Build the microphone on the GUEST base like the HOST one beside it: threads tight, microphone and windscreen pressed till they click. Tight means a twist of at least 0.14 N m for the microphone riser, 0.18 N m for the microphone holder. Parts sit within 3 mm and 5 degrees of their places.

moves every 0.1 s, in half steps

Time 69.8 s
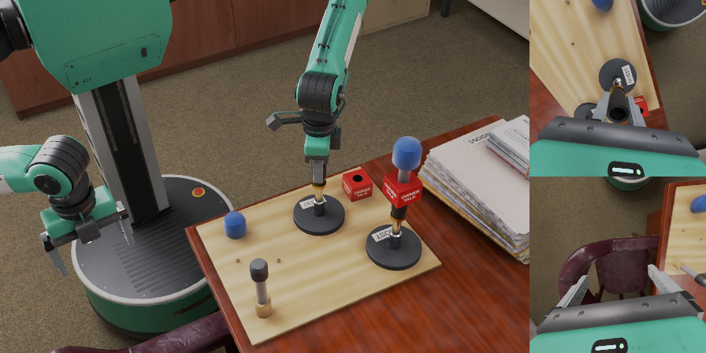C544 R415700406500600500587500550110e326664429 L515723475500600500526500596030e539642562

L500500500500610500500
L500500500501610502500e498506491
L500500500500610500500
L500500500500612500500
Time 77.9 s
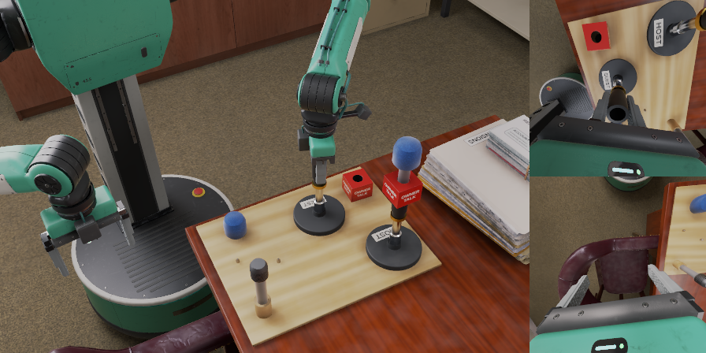C544 R415700406500600500587500550110e326664429 L516723475500600500505500400031e540647563

L498498501500610500500e497502490
L498498501500610500500
L498498501500610500500
L498498501500610500500e499506496
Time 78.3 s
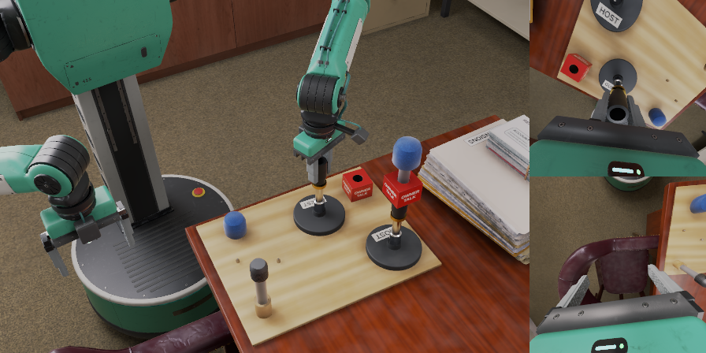C544 R415700406500600500587500550110e326664429 L516723475500600500422500437031e540648563

L498498501500610500500
L498498501500604500500e498500494
L498498501500564500500
L498498501500522500500
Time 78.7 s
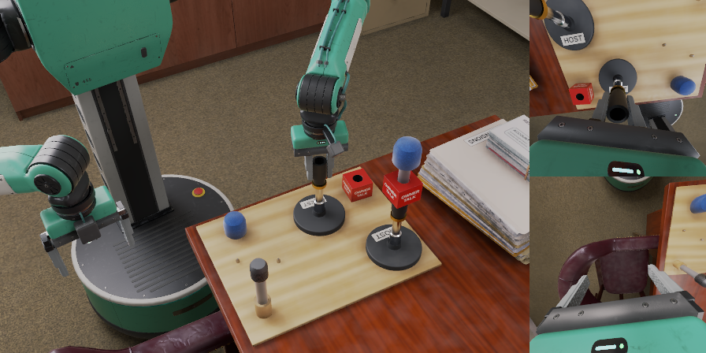C544 R415700406500600500587500550110e326664429 L516723475500600500400500491031e540648563

hold
hold
L500498503500500500512
hold
hold
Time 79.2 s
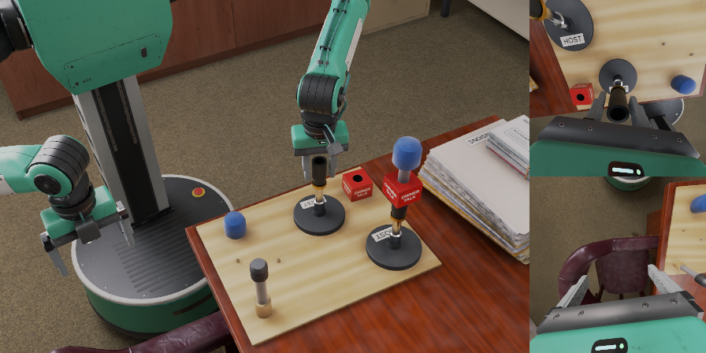C544 R415700406500600500587500550110e326664429 L516723475500600500400500492043e540648563

hold
L498498501500474500500
L498498501500430500500
L498498501500400500500e498496494
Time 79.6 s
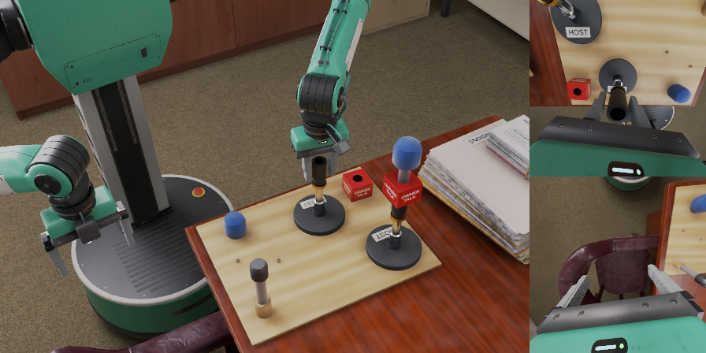C544 R415700406500600500587500550110e326664429 L516723475500600500405500468043e540648563

L498496501499392498500
L498496501499390498500
L500500503500390500500e498498494
L500498503500390500500
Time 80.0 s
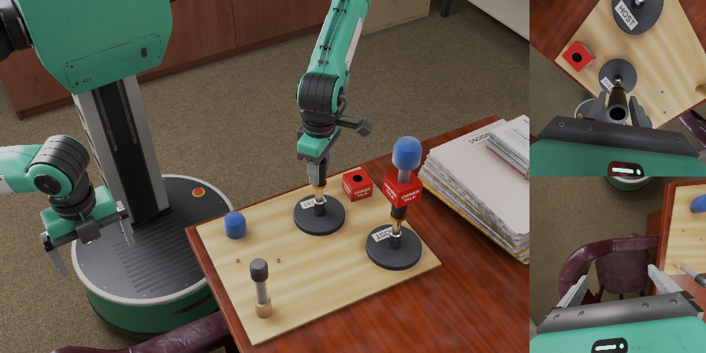C544 R415700406500600500587500550110e326664429 L516723475500600500459500409043e540647563

L498498501502390499500
L498498501500390500500e498498494
L498498501500392500500
L498498501500392500500e498498494
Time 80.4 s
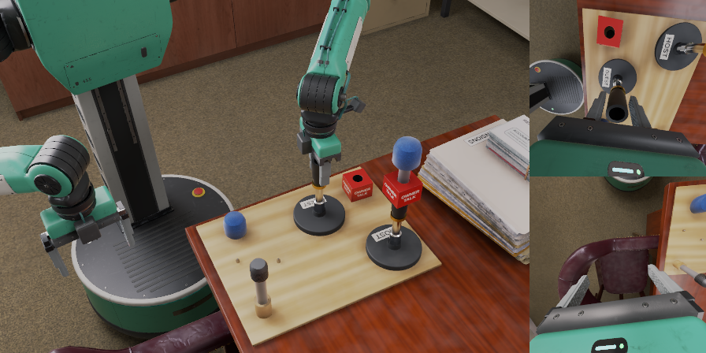C544 R415700406500600500587500550110e326664429 L516723475500600500541500409043e540646563

L498498501499390498500
L498496501500390497500e497492492
L498498501500392500500
L498498501500390500500
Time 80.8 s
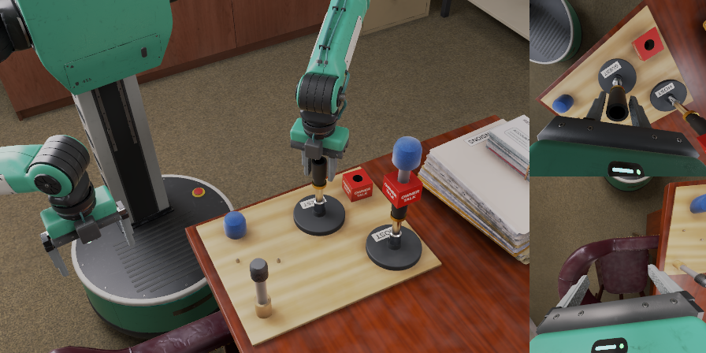C544 R415700406500600500587500550110e326664429 L516723475501600500591500460043e540645562

L500498503500390500500e498496494
L498498501500392500500
L498498501500390500500e497494492
L498498501500390500500
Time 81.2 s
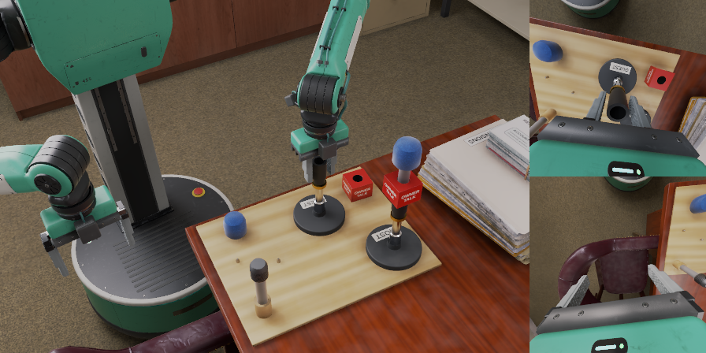C544 R415700406500600500587500550110e326664429 L516723475500600501586500550043e539644562

L498498501499392498500
L500498503499390498500e497492492
L500498503500390500500
L498496501500390500500
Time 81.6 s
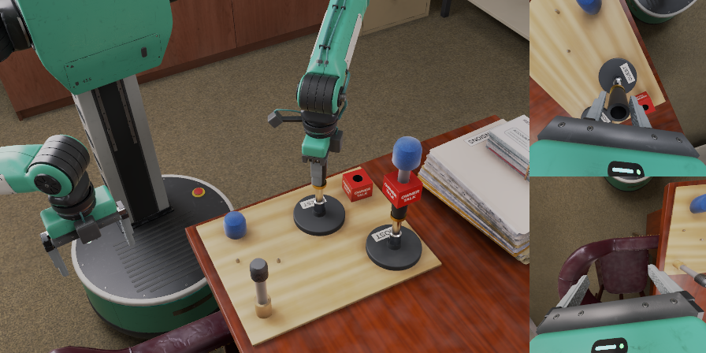C544 R415700406500600500587500550110e326664429 L516723475500600500521500598043e539642562

L498500501499390498500e497494492
L498498501499390498500
L498496501500392500500
L500498503500416500500e498498494
